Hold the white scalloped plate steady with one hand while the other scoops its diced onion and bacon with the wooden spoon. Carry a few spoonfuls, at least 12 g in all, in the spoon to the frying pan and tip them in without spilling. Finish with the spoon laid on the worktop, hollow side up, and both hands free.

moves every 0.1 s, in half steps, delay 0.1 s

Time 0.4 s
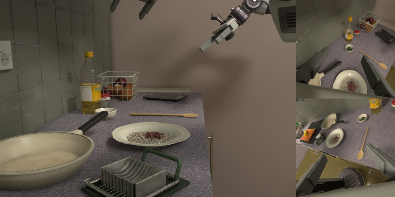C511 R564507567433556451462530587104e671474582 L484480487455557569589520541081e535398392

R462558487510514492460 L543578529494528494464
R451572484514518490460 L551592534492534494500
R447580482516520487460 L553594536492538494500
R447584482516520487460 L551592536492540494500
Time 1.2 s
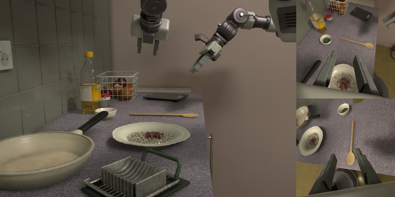C511 R545536561435573479487517598042e654485578 L500513500494566574599514495040e509424396

R449582484516522485500 L537572527492540492500
R451584484516520487500 L533568525492538492500
R453584484516520487500 L531564525492538494500
R457586485516518489500 L529562523492540494500
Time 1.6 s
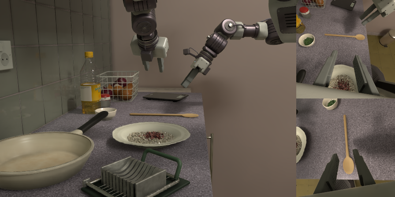C511 R534553558440580496502507600036e640492573 L507528506517570569594509468040e499441402

R466576487512516490500 L525556521492538494500
R474568491510512492500 L523554517492536494500
R482550493508508496500 L521542515492532496500
R492534496506506498500 L518530509494524496500
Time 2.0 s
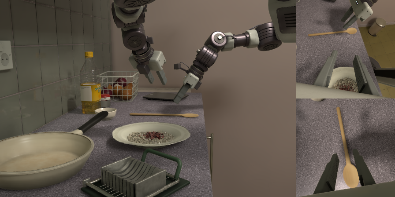C511 R527568555446584508512499599036e627497564 L511540510537572559583503445040e495468407

R498516498 L512514506496514498500
L508506500
hold
hold
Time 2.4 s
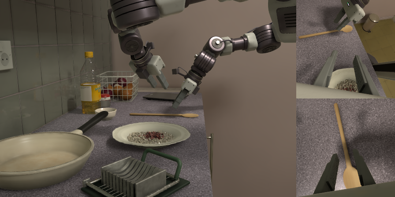C511 R526571555446584510514497599036e625500561 L513543512543573554578500437040e494480414

hold
hold
hold
R504496500 L506498498
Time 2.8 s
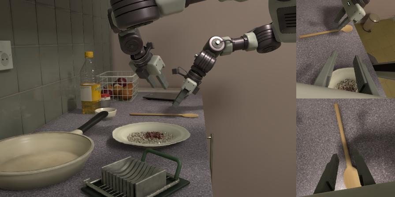C511 R525571555446584510514497599036e625500561 L512543512543573554578500437040e494480414

L508496498
R504496498
hold
L502498498
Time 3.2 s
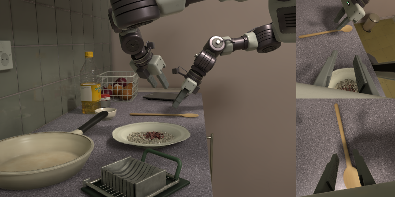C511 R526571555446584510514497599036e625499561 L513542512543573554578500437040e494480413

hold
R504500500500500500491
R504510500
R502524498
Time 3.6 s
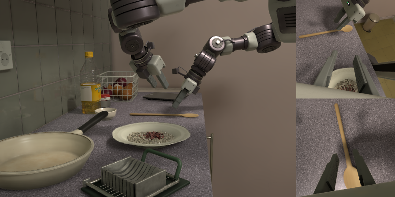C511 R526571555446584510514497599034e625499561 L513542512543573554578500437040e494479413

R500540498
R500546498
R502538498
R504524500
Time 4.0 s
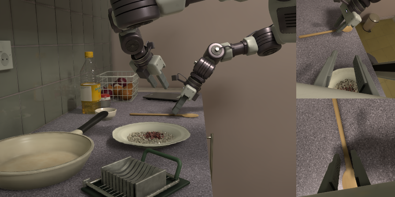C511 R525579555447584510514497599027e624502559 L513542512543573554578500437040e494479413

R504510500
hold
hold
R504504500500500500474
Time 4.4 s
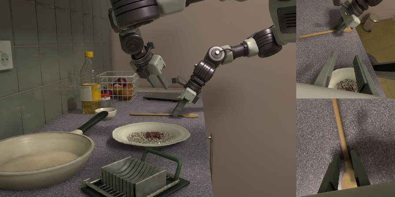C511 R525581555446584510514497599026e624504558 L513542511543573554578500437040e494479413

hold
hold
hold
hold
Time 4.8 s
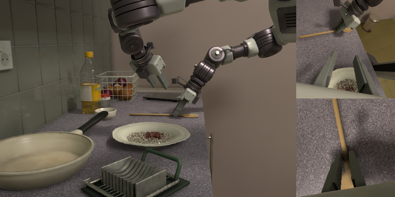C511 R525581554446583510514497599018e624504558 L513542511543573554578500437040e494480413

hold
R504500502
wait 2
R504490500
R504474500
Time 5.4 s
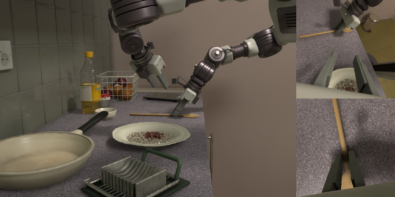C511 R525581555446583510514497599017e624504558 L513542512543573554578500437040e494480413

R504448500
R504426500
R502408496500496500500
R502404488498490498500
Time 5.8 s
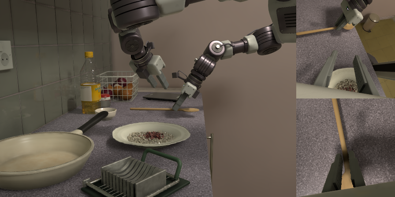C511 R525573555446583510514497599017e625500561 L513542512543573554578500437040e494479413

R501418478498478498500
R501442468498468498500
R501466462498460500500
R501478460498458500500
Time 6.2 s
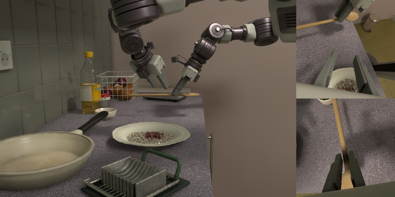C511 R525558551446584503502498600017e623492565 L513542511543573554578500437040e494479413

R503488462498460500500
R503490462498460500500
R503492462498460500500
R503492460498460500500
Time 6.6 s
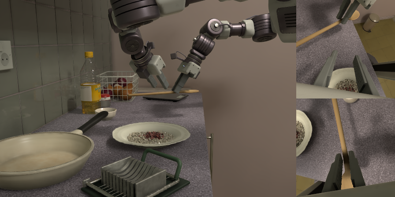C511 R525555544448584487474499597017e622488565 L513542512543573554578500437040e494479413

R503492460498460500500
R505492462500460500500
R505492462500460500500
R507490462498460500500
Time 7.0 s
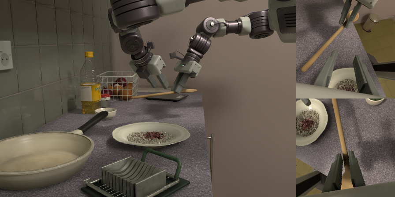C511 R525554536454584472448500586017e618485564 L513542512543573554578500437040e494479413

R507490464498462500500
R507492466498464500500
R505492474498472500500
R505496482500480500500
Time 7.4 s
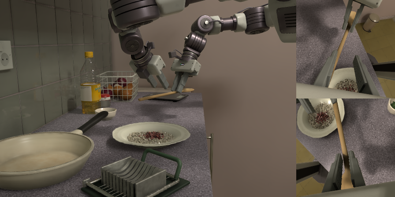C511 R525552529462584460428501569017e612480561 L513542512543573554578500437040e494479413

R506496490500490500500
hold
R504498500
hold
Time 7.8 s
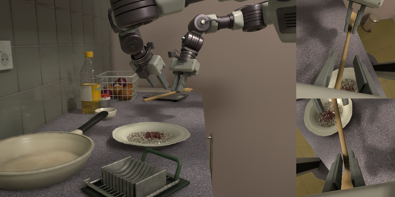C511 R525552527467584457422501562017e610479559 L513542511543573554578500437040e494479413

hold
L506508502500500500487
L512520508
L519536515
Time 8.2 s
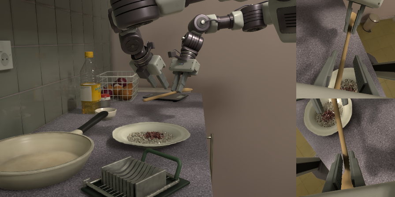C511 R525552527466584457422501562017e610479559 L513543512543573554578500437040e494480413

L521546521
L519544519
L514532514
L508514506
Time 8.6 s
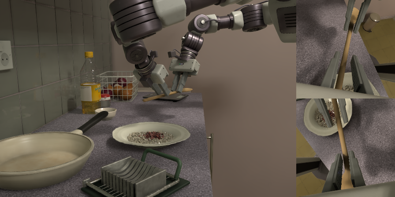C511 R525552527466584457422501562017e610479559 L516551516543573553578500437027e495488417

L506504500
hold
L504498498500500500473
hold
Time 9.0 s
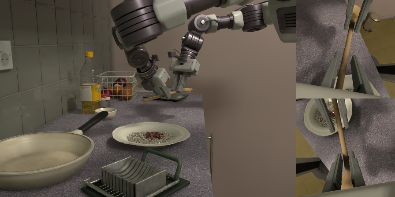C511 R525552527466584457422501562017e610479559 L517553516543573553578500437027e496489418

hold
hold
hold
hold
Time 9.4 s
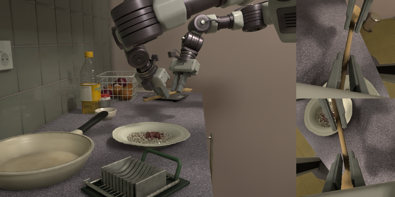C511 R525552527467584456422501562017e610479559 L517553516543573553578500437016e496489418

hold
hold
R504498500500500500525
hold
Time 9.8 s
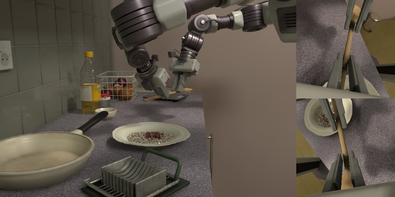C511 R525552527467584456422501562017e610479559 L517553516543573554578500437015e496489418

hold
hold
hold
hold
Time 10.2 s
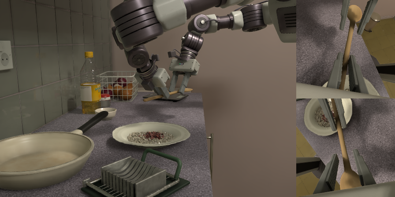C511 R525552527467584456422501562041e609478559 L517553516543573553578500437015e496489418

R504494500
R506484502
R512466508
R519446515498502500500
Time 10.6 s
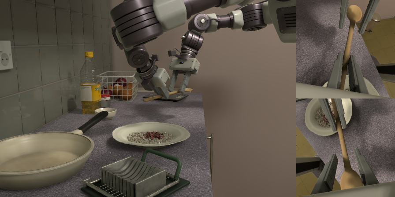C511 R526550528467584456422501562042e610478560 L517553516543573553578500437015e496489418

R527442527492508498500 L504498496
R537456539484516495500 L502496490500498500500
R543478541478524491500 L501496476498494500500
R539492529474528491500 L499496462494490502500
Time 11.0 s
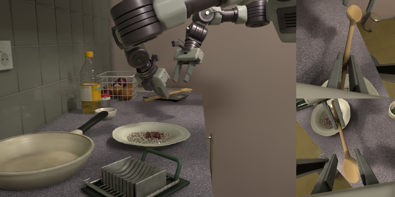C511 R531541534465581453427507568042e615474565 L517553515543573554579500438015e496489418

R530500505472528491500 L498498444492488502500
R522504489472526489500 L495496426490484502500
R515506475474526489500 L493494414488482502500
R509506468474526491500 L493494408488480502500
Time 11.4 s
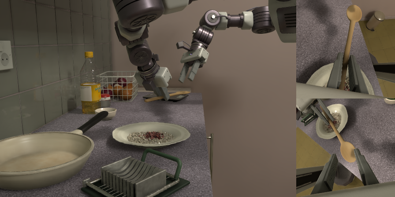C511 R536541535461574446441526577042e624480569 L516553504536577553584497446015e496478409

R509508464474528491479 L495494408488480502500
R507508464474528491500e522560487 L497494408488480502500
R507510462474528491500e522560485 L495492410486480502500
R505510458474528491500 L493492406486478502500
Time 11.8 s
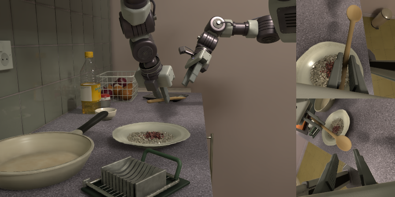C511 R537543528455567441459543580034e629490569 L514552486528582550591495458015e495450406

R502508456474526491500 L493492406488478502500
R502508456472526491500 L495494404488478502500
R505508458474528491500 L495494406488480502500
R505510460474528491500 L495494406486480502500
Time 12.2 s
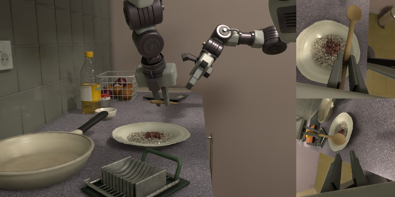C511 R537545520448559438477560577021e634501565 L512551467519586546596493473015e499432407

R505510460474528491500 L495494404486480502500
R503508462472526491500 L495494406486478502500
R503508462474526491500 L495496406486478502500
R503508462474526491500 L495494404486480502500
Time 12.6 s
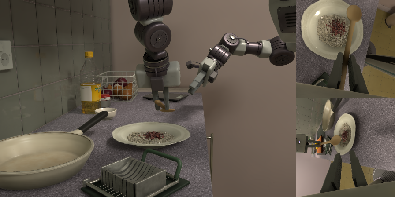C511 R537547512440552438495574567021e640512560 L510550449511591540599493488015e503423407

R503510460474528491500 L495494404486480502500
R505510460474528491500 L495494404486480502500
R503512462474528491500 L497494406488480502500
R503514462474528491500 L497494408488480502500
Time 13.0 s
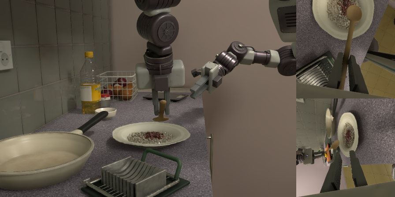C511 R537549505432545442512585552021e646522553 L509549430505594533600494502015e506418405

R499520462474528491500 L497494418488482502500
R495526460474528491500 L498496432490484502500
R489540460474526491500 L498496450492488502500
R483554461478522493500 L499496466494492502500
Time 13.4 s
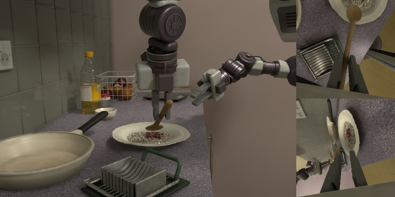C511 R536554497425540448526591532021e651532543 L508548415500596527599496515015e508416404

R477564467484516495500 L499498482
R475564475492510496500 L502498492
R478554487
R484540491500502500500
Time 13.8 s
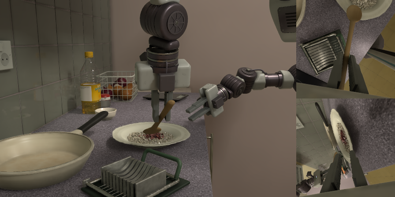C511 R531566491421538451532593520021e650538532 L507548411499597524598497517015e509416403

R492522496
R500508498
hold
R504498500
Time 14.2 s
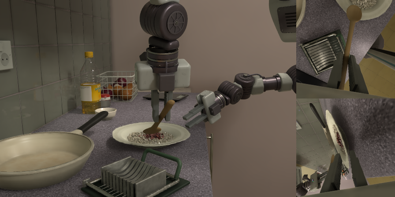C511 R529571491421538452532593520021e648539529 L507548412499597524598497517015e509416403

hold
R500498498
R494502494
R486506488
R477510483
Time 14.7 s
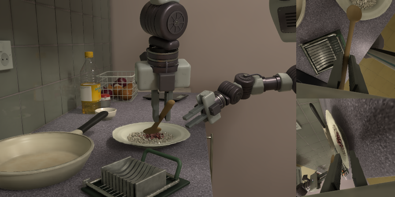C511 R528571490421538452532593520021e647539529 L507548412499597524598497517015e509416403

R471512481
R473512483
R479508485
R492504492
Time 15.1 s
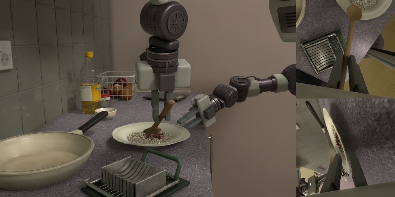C511 R523573487421538452532593520021e642538526 L507548412499597524598497517015e509416403

R500500496
R504500500
R504500500500500500479
hold
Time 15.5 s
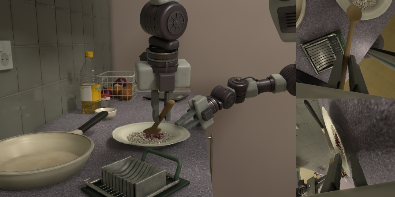C511 R521574486421538452532593520021e640538525 L507548412499597524598497517015e509416403

hold
hold
hold
hold
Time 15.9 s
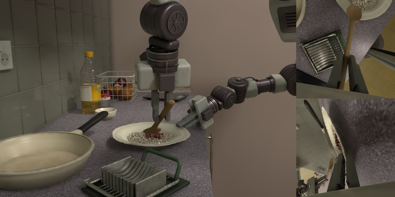C511 R521574486421538452532593519006e640538525 L507548412499597524598497517015e509416403

hold
hold
hold
hold
